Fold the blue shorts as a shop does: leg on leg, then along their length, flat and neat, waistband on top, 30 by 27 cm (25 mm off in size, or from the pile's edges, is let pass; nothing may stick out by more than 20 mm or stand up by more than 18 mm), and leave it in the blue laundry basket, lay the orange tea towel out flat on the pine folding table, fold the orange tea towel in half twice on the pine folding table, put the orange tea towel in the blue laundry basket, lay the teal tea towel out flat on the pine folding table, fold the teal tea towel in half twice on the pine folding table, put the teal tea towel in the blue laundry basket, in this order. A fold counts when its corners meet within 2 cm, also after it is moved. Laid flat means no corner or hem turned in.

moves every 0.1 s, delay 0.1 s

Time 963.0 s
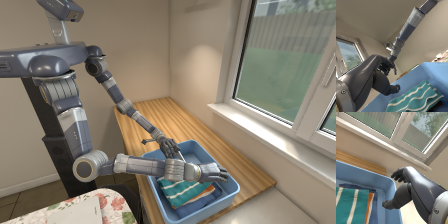C527 R546641364532591527591463516077t515501624i521592625m504593625r487592621l472594607e429608350 L501647399539545419486589543054t515488624i521418625m504419625r488418622l472416609e423616490

L493499497506502504500
L493498495507502505500
L493499494508502505500
L493499493508503505500
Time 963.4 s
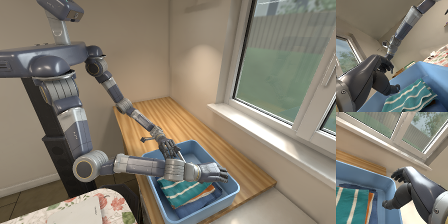C527 R546641364532591527591463516077t515501624i521592625m504593625r487592621l472594607e429608350 L499648397532556424481583553054t515488624i521418625m504419625r488418622l472416609e422616494

L493500491509504506500
L493500490509504507500
L492501489510503507500
L492503487510503507500
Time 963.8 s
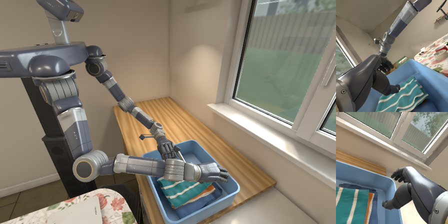C527 R546641364532591527591463516077t515501624i521592625m504593625r487592621l472594607e429608350 L496649393523569431477573565054t515488624i521418625m504419625r488418622l472416609e427613497

L492505484510502507500
L492508481510501508500
L492511481510501508500
L494513483510501507500
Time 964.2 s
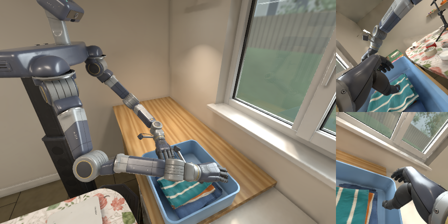C527 R546641364532591527591463516077t515501624i521592625m504593625r487592621l472594607e429608350 L492653386512581442472558576054t515488624i521418625m504419625r488418622l472416609e438606495

L495514486509501507500
L496514490508500506500
L497514494505500503500
L497514497502500501500
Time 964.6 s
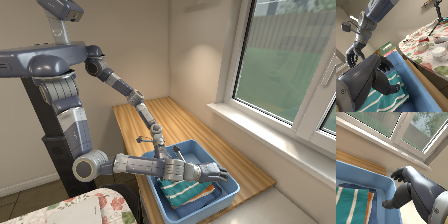C527 R546641364532591527591463516077t515501624i521592625m504593625r487592621l472594607e429608350 L490660380504589454468545583054t515488624i521418625m504419625r488418622l472416609e445600488

L497515499
L497513500
L498507501
hold
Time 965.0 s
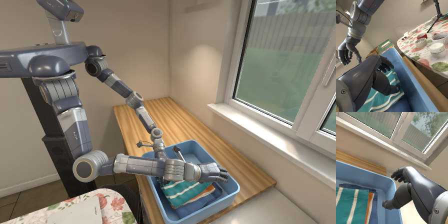C527 R546641364532591527591463516077t515501624i521592625m504593625r487592621l472594607e429608350 L489666379503589455467544584054t515488624i521418625m504419625r488418622l472416609e442602484

hold
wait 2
L499500501
L499502501
L498505501
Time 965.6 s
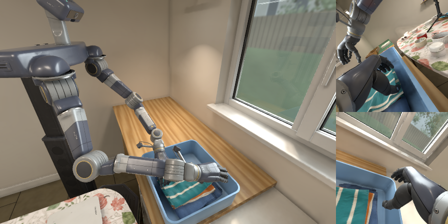C527 R546641364532591527591463516077t515501624i521592625m504593625r487592621l472594607e429608350 L490666379503589455467544584054t515488624i521418625m504419625r488418622l472416609e442602484

L498507501
L499506501
L499506501
L498504501
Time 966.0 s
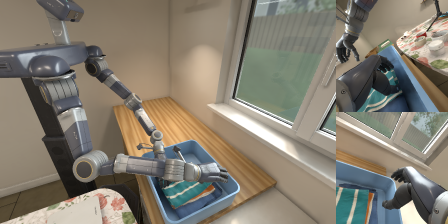C527 R546641364532591527591463516077t515501624i521592625m504593625r487592621l472594607e429608350 L490669379503589454467544584054t515488624i521418625m504419625r488418622l472416609e440604481

L498503501
L499503501
L499504501
L499505501
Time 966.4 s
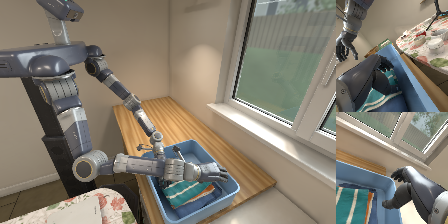C527 R546641364532591527591463516077t515501624i521592625m504593625r487592621l472594607e429608350 L489671379503589455467544584054t515488624i521418625m504419625r488418622l472416609e439604480

L498505501
L498503501
L499501501
L499501501
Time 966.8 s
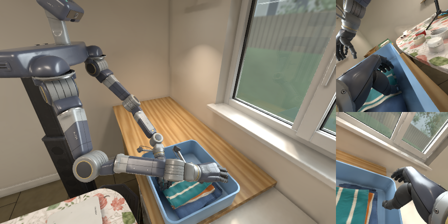C527 R546641364532591527591463516077t515501624i521592625m504593625r487592621l472594607e429608350 L489674379503589455467544584054t515487624i521418625m504419625r488418622l472416609e438605479

hold
Lt499501500
hold
L499500501
L499501501
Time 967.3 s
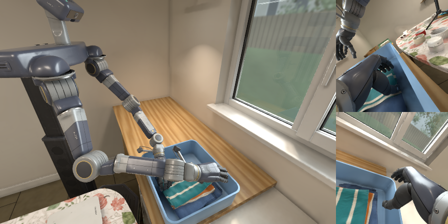C527 R546641364532591527591463516077t515501624i521592625m504593625r487592621l472594607e429608350 L489674379503589455467544584054t515487624i521418625m504419625r488418622l472416609e438605478

hold
L499500501
hold
L499500501
L499501501
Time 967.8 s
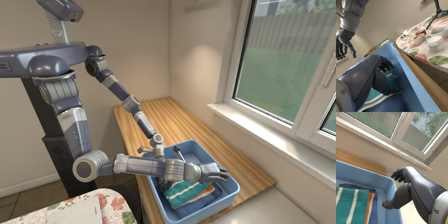C527 R546641364532591527591463516077t515501624i521592625m504593625r487592621l472594607e429608350 L489675379503589455467544584054t515487624i521418625m504419625r488418622l472416609e438605477

Lt499502501
hold
hold
L499494501
L499490502
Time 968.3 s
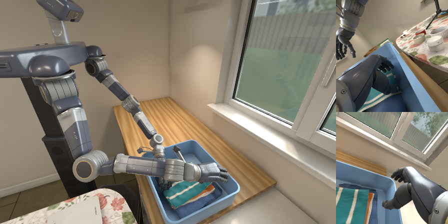C527 R546641364532591527591463516077t515501624i521592625m504593625r487592621l472594607e429608350 L489675379503589455467544584054t515487625i521418625m504419625r488418622l472416609e438605478

L499488502t499502499
L499488502t499501499
L499489501t500500499
L498490501t500499500
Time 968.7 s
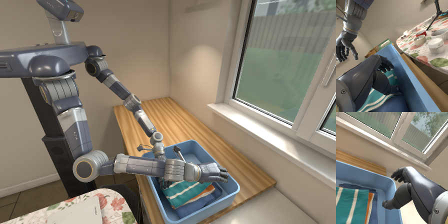C527 R546641364532591527591463516077t515501624i521592625m504593625r487592621l472594607e429608350 L490670380503589455467544584056t515489624i521418625m504419625r488418622l472416609e440604482

L498491502
L498493503
L499494505
L498493506
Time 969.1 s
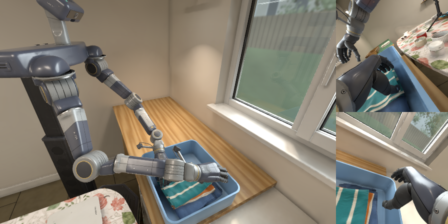C527 R546641364532591527591463516077t515501624i521592625m504593625r487592621l472594607e429608350 L489667380503589455467544584055t515488624i521418625m504419625r488418622l472416609e441603485

L498494509
L498495511
L497496512
L497497511
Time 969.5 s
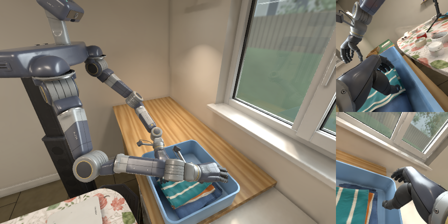C527 R546641364532591527591463516077t515501624i521592625m504593625r487592621l472594607e429608350 L489665384503589455467544584055t515488624i521418625m504419625r488418622l472416609e442603491

L498498507
hold
L498499501
hold
L499498502
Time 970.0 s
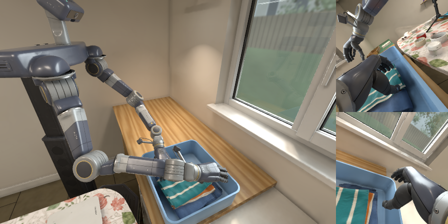C527 R546641364532591527591463516077t515501624i521592625m504593625r487592621l472594607e429608350 L489665386503589455467544584055t515488624i521418625m504419625r488418622l472416609e442603492

L500492504497500498500
L502486507495499496500
L502482509493499495500
L503480510492499494500
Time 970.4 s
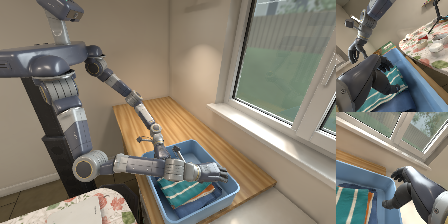C527 R546641364532591527591463516077t515501624i521592625m504593625r487592621l472594607e429608350 L490660388508585449469551580055t515488624i521418625m504419625r488418622l472416609e438605497

L504480511491499494500
L505481511490499493500
L506484511490499492500
L506488511490499492500
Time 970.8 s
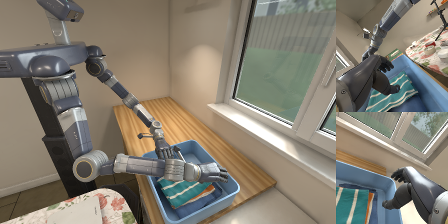C527 R546641364532591527591463516077t515501624i521592625m504593625r487592621l472594607e429608350 L493651392517576437474565571055t515488624i521418625m504419625r488418622l472416609e430611499

L506492511489498492500
L506495511489497493500
L507496510489496493500
L507497509490496493500
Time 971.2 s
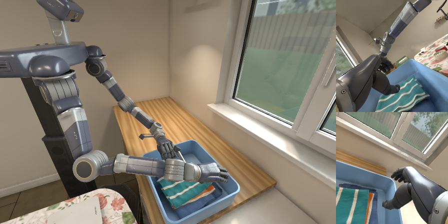C527 R546641364532591527591463516077t515501624i521592625m504593625r487592621l472594607e429608350 L497648396528562426479579558055t515488624i521418625m504419625r488418622l472416609e423615496

L506498509491496493500
L506498508491496493500
L505499506492497495500
L504500505494498496500
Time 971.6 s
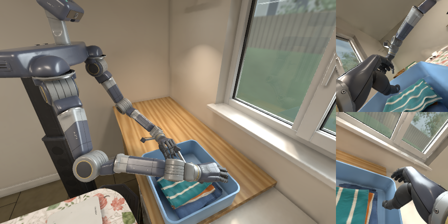C527 R546641364532591527591463516077t515501624i521592625m504593625r487592621l472594607e429608350 L501647399537548421484587546055t515488624i521418625m504419625r488418622l472416609e421616492

hold
L500499501499500499500
hold
L499499501
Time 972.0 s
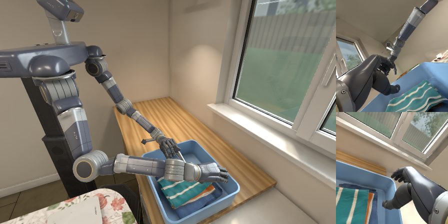C527 R546641364532591527591463516077t515501624i521592625m504593625r487592621l472594607e429608350 L502647400539545420485589543055t515488624i521418625m504419625r488418622l472416609e422616490

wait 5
Rt512494501i499498501m500489500r500488500l497499500 L499500502
Rt512491500m499492501r498490501l498488504
Rt511490499m499488498r497487500l498488504 L499499501
Rt511487496i500501501m500488498r498488499l498488503
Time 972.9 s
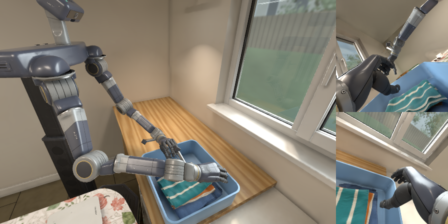C527 R546641364532591527591463516079t525494624i520591626m503585626r486583622l470588610e429608350 L502647400539545420485589543055t515488624i521418625m504419625r488418622l472416609e422616491

Rt511489496m501488498r500488498l499488502
Rt511493496i500503500m501488497r501488498l500488501
Rt513497496i500505499m501489496r501489497l501488501
Rt513499497m501489496r501489496l502489500
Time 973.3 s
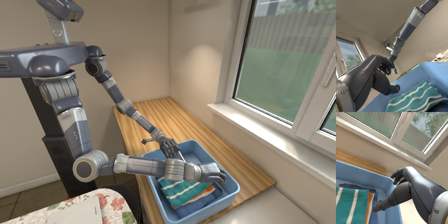C527 R546641364532591527591463516084t538483620i520593627m504570622r486568620l469573612e429608350 L502647400539545420485589543055t515488624i521418625m504419625r488418622l472416609e423616490

Rt510500497m501489495r502489496l503489499
Rt510500497m500490494r502490495l504490499
Rt510501497i500501500m500490494r502490495l504490498
Rt506500498m500491493r501490494l504490497
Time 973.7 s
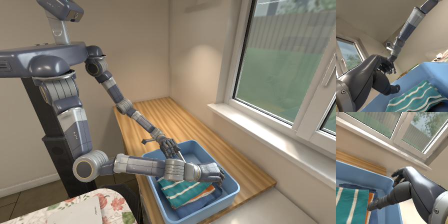C527 R546641364532591527591463516080t553482616i521597626m505556616r488554614l473559612e429608350 L502647400539545420485589543055t515488624i521418625m504419625r488418622l472416609e423616490

Rt509501496m500491493r501491494l504490497
Rt511501495i500501500m500491493r501491493l504491496
Rm500492493r501492493l504491496
Rt507501497i500501500m500493492r501492493l504491495
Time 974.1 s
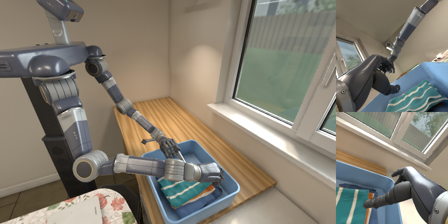C527 R546641364532591527591463516073t565484611i521599626m505545607r489543606l477547608e429608350 L502647400539545420485589543055t515488624i521418625m504419625r488418622l472416609e422616491

Rt508501496i500502500m500493492r501493492l504491495
Rt509502496m500494492r501493492l504492495
Rt509502495i500503500m500494492r501494492l503495496
Rt509502494i500505498m500495491r501494492l502497497
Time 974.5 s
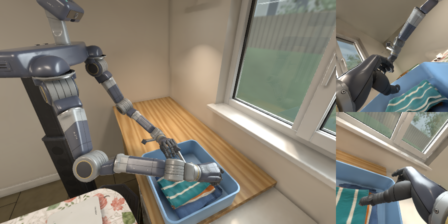C527 R546641364532591527591463516069t575485606i521601626m505536597r490533596l480536602e429608350 L502647400539545420485589543055t515488624i521418625m504419625r488418622l472416609e423616490

Rt510502493m500495491r501495491l502498497
Rm501496491r501495491l502499497
Rt506502496m501496491r501496491l502499497
Rt506502495m500498492r500496491l502499497
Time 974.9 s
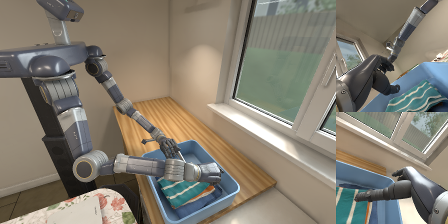C527 R546641364532591527591463516064t586487599i520602625m505530586r492527586l481532597e429608350 L502647400539545420485589543055t515488624i521418625m504419625r488418622l472416609e422616491

Rt507503494m500499494r500497492l502498497
Rt507503494m500501496r500499494l503499497
Rm500501496r500500495l503499497
Rt502500499m500502497r500501496l503499497
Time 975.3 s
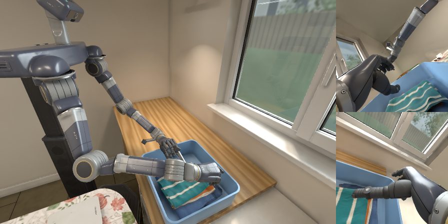C527 R546641364532591527591463516060t594490592i520602625m506529578r492525577l482530593e429608350 L502647400539545420485589543055t515488624i521418625m504419625r488418622l472416609e423616490

Rt501500499m500502497r500501496l502499497
Rm500502497r500501496l502499497
Rm500502497r500501497l502500497
Rm500502497r499502497l502500497
Rm500502497r499502497l502500497
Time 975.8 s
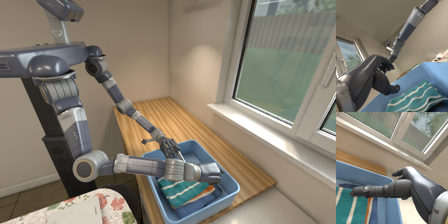C527 R546641364532591527591463516062t596491591i520602625m506533572r492527570l482528588e429608350 L502647400539545420485589543055t515488624i521418625m504419625r488418622l472416609e423616490

Rm500502497r499502497l502499497
Rm500502497r500502497l502499496
Rm500502497r500502497
Rm500502497r500502497l502500497
Rm500502498r500502497l502500497
Rm500503498r499502498l502500497
Rm500503498r499502498l502500497
R499499501499501500500m500503498r499502498l502500497
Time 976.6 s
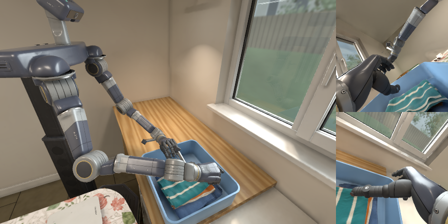C527 R546641364532591527591463516065t596491591i520602625m505538566r491532563l483527582e429608350 L502647400539545420485589543055t515488624i521418625m504419625r488418622l472416609e422616491

R499498503498502503500r500503498l502500497
R499498506497503506500r500503498l502500497
R500499508496504508500r500503498l502500497
R500501508495505510500r499503498l502500497
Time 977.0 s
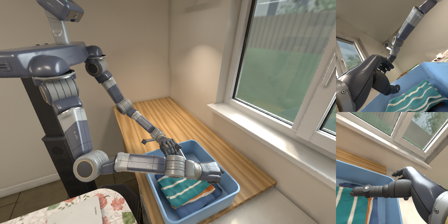C527 R546641365528593523594469514066t596491591i520602625m505540564r491535560l483527579e431606349 L502647400539545420485589543055t515488624i521418625m504419625r488418622l472416609e422616491

R500501508494506512500l501500497
R500501508493506513500l501501497
R500503508493507513500l501501497
R501505507493507514500l501501497
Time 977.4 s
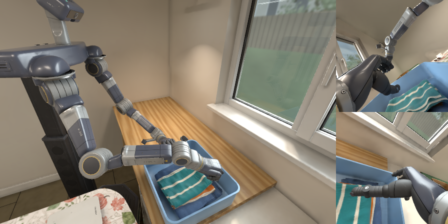C527 R546642367513598514599485508066t596491591i520602625m505540564r490538558l483527576e436603350 L502647400539545420485589543055t515488624i521418625m504419625r488418622l472416609e423616490

R501506506492507514500l501500496
R501506505493507513500l501500496
R500509503495505510500l501501496
R499512502497503506500l501501497
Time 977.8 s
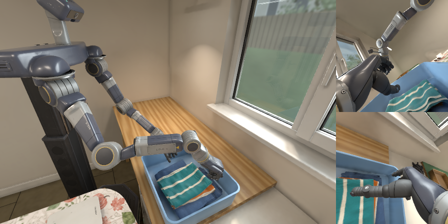C527 R546646369492600503600509496066t596491591i520602625m505540564r490538558l482527572e448595353 L502647400539545420485589543055t515488624i521418625m504419625r488418622l472416609e422616490

R498518501l501501497
R498523500l501501497
R499527501l501501497
R499527501l501501497
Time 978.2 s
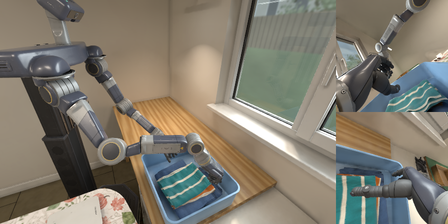C527 R546655369488599501599512494066t596491591i520602625m505540564r490538558l482529568e449596357 L502647400539545420485589543055t515488624i521418625m504419625r488418622l472416609e422616491

R499524501l501501497
R499520501l501501497
R498511501499500500500l501501497
R498503501l501501497
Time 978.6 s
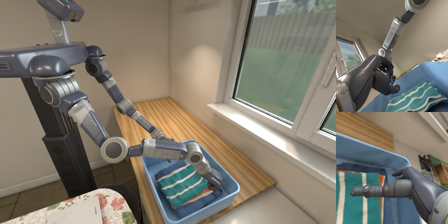C527 R546665369488599501599512495066t596491591i520602625m505540564r490538558l482530565e450597359 L502647400539545420485589543055t515488624i521418625m504419625r488418622l472416609e422616491

Rl501502497
Rl500502497
hold
R498501501l500502497
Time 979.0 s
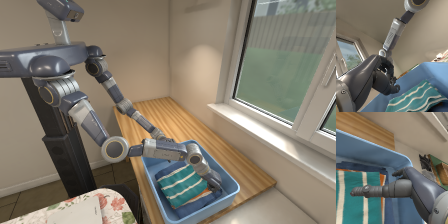C527 R546665369488599500599512494066t596491591i520602625m505540564r490538558l481532561e450597360 L502647400539545420485589543055t515488624i521418625m504419625r488418622l472416609e422616491

R498503501
R498504501l500502497
R498504501l500502498
R498504501l500502498
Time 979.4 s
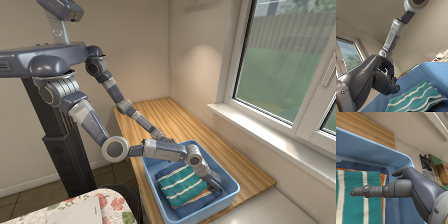C527 R546668369488599500599512494066t596491591i520602625m505540564r490538558l480534558e450597360 L502647400539545420485589543055t515488624i521418625m504419625r488418622l472416609e422616491

R498504501l500502498
R498503501l500502498
R498504501l500502498
R498504501l500502498
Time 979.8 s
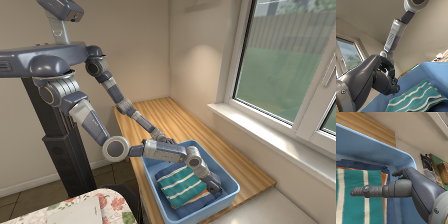C527 R546670369488599500599512494066t596491591i520602625m505540564r490538559l479536556e450597361 L502647400539545420485589543055t515488624i521418625m504419625r488418622l472416609e422616491

R498504501
R498504502
R498504502
R498502503
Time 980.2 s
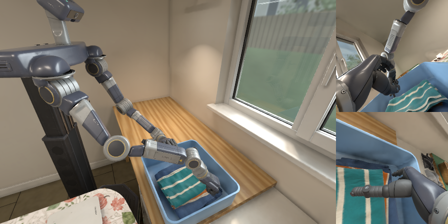C527 R546672370488599500599512494066t596491591i520602625m505540564r490538559l479538555e451597362 L502647400539545420485589543055t515488624i521418625m504419625r488418622l472416609e422616491

R497500504
R497500505
R497499505
R497498506
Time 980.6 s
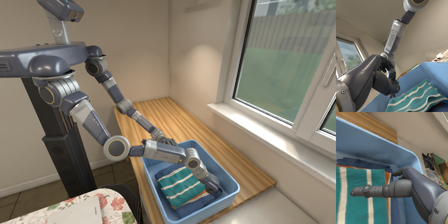C527 R545673371488599500599512495066t596491591i520602625m505540564r490538559l479538555e450598363 L502647400539545420485589543055t515488624i521418625m504419625r488418622l472416609e422616491

R496499505e500499498
R496499505
R497498505
R497499503
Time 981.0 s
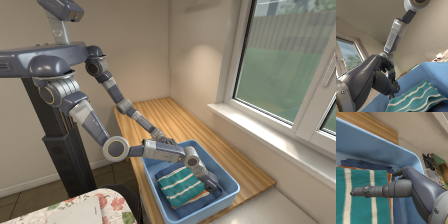C527 R544673373488599500599512494066t596491591i520602625m505540564r490538559l479538555e449598362 L502647400539545420485589543055t515488624i521418625m504419625r488418622l472416609e422616491

hold
R498499501
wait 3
R498499502
R498499503
hold
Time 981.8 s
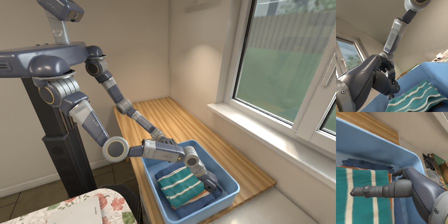C527 R544673374488599500599512494066t596491591i520603625m505540564r490538559l479538555e449599362 L502647400539545420485589543055t515488624i521418625m504419625r488418622l472416609e422616491

hold
hold
R500499498
R501498494
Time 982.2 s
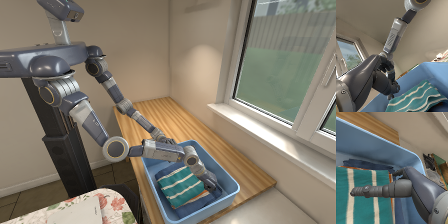C527 R544673374488599500599512494066t596491591i520603625m505540564r490538559l479538555e449599362 L502647400539545420485589543055t515488624i521418625m504419625r488418622l472416609e422616491

R502497493
R501496493
R501494495
R501492496
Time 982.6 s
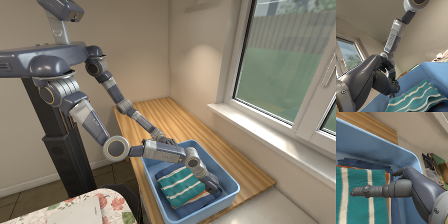C527 R545672371488599500599512494066t596491591i520603625m505540564r490538559l479538555e450598361 L502647400539545420485589543055t515488624i521418625m504419625r488418622l472416609e422616491

R500491497
R499491498
R499491499
R499491499
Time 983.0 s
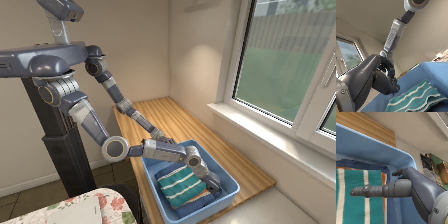C527 R546668369488599500599512494066t596491591i520603625m505540564r490538559l479538555e450597360 L502647400539545420485589543055t515488624i521418625m504419625r488418622l472416609e422616491

R499490499
R499490500
hold
hold
